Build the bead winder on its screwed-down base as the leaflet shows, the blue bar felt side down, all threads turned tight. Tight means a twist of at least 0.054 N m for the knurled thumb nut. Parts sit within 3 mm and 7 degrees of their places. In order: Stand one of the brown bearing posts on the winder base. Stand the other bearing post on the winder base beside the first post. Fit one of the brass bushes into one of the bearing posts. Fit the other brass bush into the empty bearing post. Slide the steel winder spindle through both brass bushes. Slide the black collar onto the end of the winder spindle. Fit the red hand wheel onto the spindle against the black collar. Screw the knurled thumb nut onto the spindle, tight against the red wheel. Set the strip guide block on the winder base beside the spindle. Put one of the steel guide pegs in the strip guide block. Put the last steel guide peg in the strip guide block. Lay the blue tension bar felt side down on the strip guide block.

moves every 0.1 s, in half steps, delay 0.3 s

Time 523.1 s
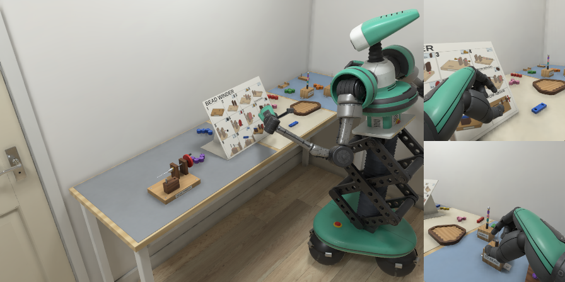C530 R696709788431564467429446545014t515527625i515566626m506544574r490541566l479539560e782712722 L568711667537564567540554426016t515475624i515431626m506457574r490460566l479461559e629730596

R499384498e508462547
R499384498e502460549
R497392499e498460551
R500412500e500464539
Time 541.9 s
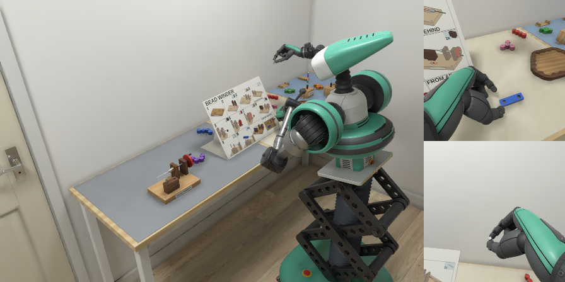C530 R579661732421562502458445572000t515537624i516555626m506544564r490542558l478541553e681705686 L593731695541584536566500425020t515478624i515429626m506456574r490460566l479461559e556724588

L504516505
hold
hold
hold
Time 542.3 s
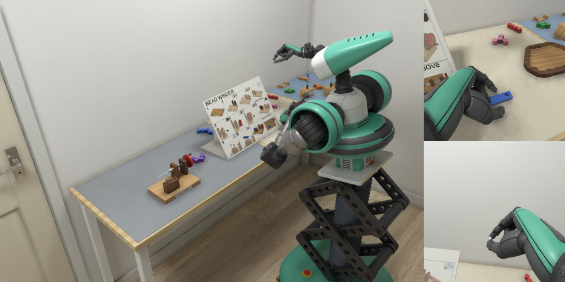C530 R579661732421562502458445572000t515537624i516555626m506544564r490542558l478541553e681705686 L599739701542583536566499425020t515478624i515429626m506456574r490460566l479461559e555721592

Le495496502
L501502502t500497500i500504500
Lt500495500i500506500e493494503
Li500506500
Lt500495500i500506500
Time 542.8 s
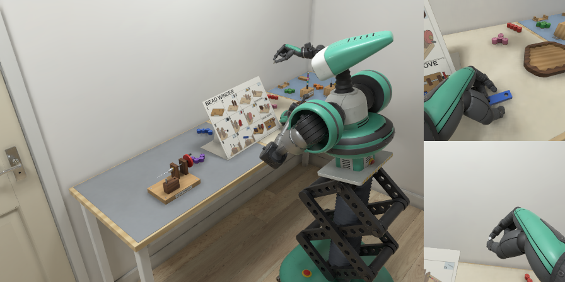C530 R579661732421562502458445572000t515537624i516555626m506544564r490542558l478541553e681705686 L599740701542583536566499425020t515478624i515429626m506456574r490460566l479461559e555720592

Lt499495500i500507500
Lt499496500i500507499
Lt499496500i500508499
Lt499495500i500507500
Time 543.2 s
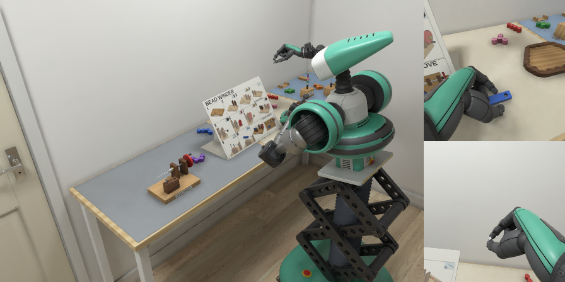C530 R579661732421562502458445572000t515537624i516555626m506544564r490542558l478541553e681705686 L599740702542583537566499425014t516474624i516434626m506456574r490460566l479461559e554720593

Lt499498499i500503499
Lt500494498i501506497m500500498r500500499l500500499
Lt500490497i502510496m500500497r500500497l501500497
Lt500488496i502510496
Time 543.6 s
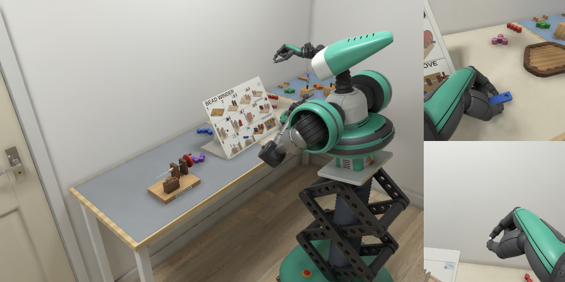C530 R579661732421562502458445572000t515537624i516555626m506544564r490542558l478541553e681705686 L599740701542583537566499425007t516471625i515440626m506456574r490460566l479461559e554720593

Lt500488497m500500497r500500497
Li501510497m500500497r500500497l501499497
Lm500500497
Lm500500497r500500497
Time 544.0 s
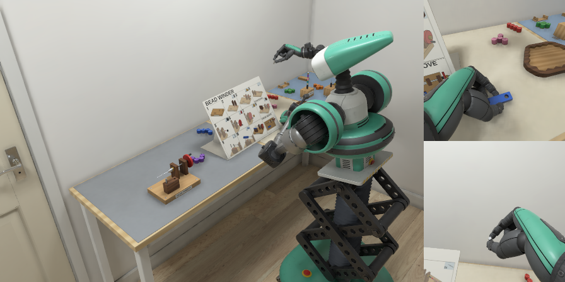C530 R579661732421562502458445572000t515537624i516555626m506544564r490542558l478541553e681705686 L599740701542583536566499425006t516470624i516442625m506456572r490460564l479461557e554720593

Lm500500497r500500497l500500498
R498502496 L500496500
R489514474493502499500 L500476500m500500497r500499497l500500498e491488508
R477528449485502496500 L497452499t500490498i501509497m500500497l500499498e474470516
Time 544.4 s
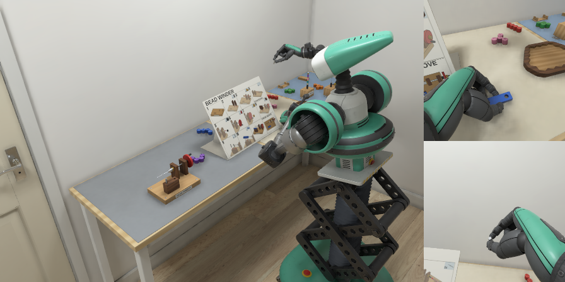C530 R579661732421562502458445572000t515537624i516555626m506544564r490542558l478541553e681705686 L599740701542583536566499425006t516470624i516442625m506456569r490460561l479460554e554720593

R466540428478502494500 L482434484498500495500t501494499i501506498l500499499e462468508
R461546417475504493500 L465432465494500487500t501495499i501504499r499498500l500499500e457480486
R459550411474504492500 L445452445493500479500t501494498i501505498m500500501r499499501l500500501e450502456
R459548411474504492500 L430476430493500475500t501492498i501506498e445514430
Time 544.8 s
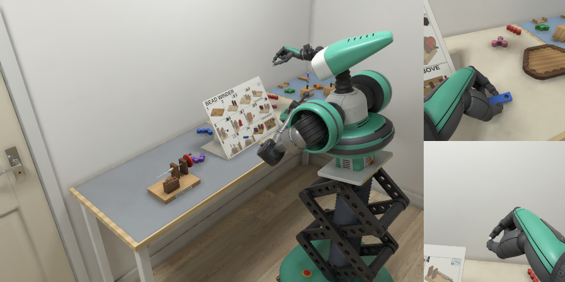C530 R577664727422563500458449575000t515537624i516555626m506544564r490542558l478541553e681707685 L599736701542583537566499425006t515470624i516442626m506456565r491459557l479460552e552717594

R459550411473504492500 L422494421492500473500i501508498m500499500e453526413
R459548411473502492500 L419494420493500475500t500491498i501509497r500499499l500499499e462524408
R461550412474502492500 L421496419495500478500t501490497i502511496m500499498e464516402
R462548414474504492500 L423494418498500481500t501489497i502512496r500499498e462506399
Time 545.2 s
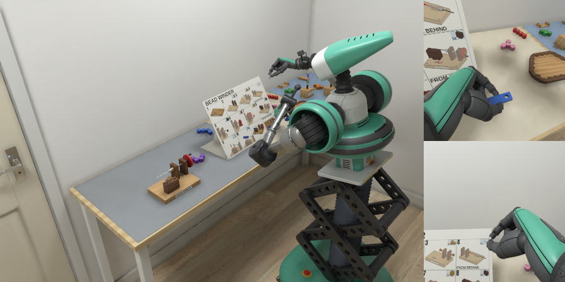C530 R569674710425566491459465584000t515537624i516555626m506544564r490542558l478541553e676712683 L589725691552578534566488426006t516470624i516441625m506456565r490458558l478459552e542716586

R462548414474504492500 L423494418502500484500i502511496e465498395
R462546418475504493500 L423494418503500488500m500500499
R468538433481502495500 L422494421505500491500
R480528454485500496500 L423494420507500495500
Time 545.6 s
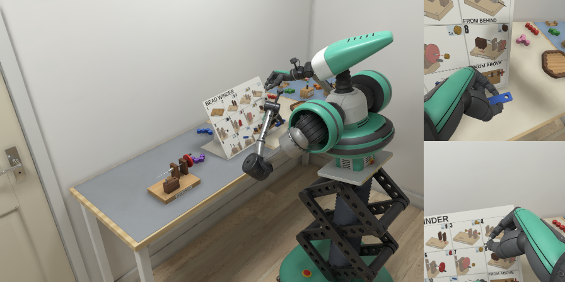C530 R561685691428567481460484590000t515537624i516555626m506544564r490542558l478541553e668717680 L573724675564570532563476426007t515470624i516442625m506455564r490457557l478458551e534719567

R490512478492500497500 L425492419508502499500
R497502493 L425492419508502503500
L423492420508504508500
L423492418508506509500
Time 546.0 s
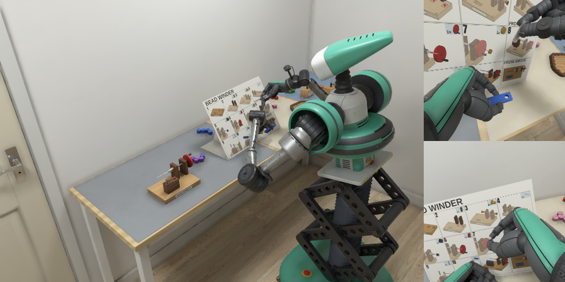C530 R555693677430566473462498592000t515537624i516555626m506544564r490542558l478541553e660721676 L558722658568565535562475426007t515470624i516442625m506455563r490457556l478458551e528717544

L424492417510506513500
L428492420509506516500
L434492429507508516500
L442492438505508515500e513432444
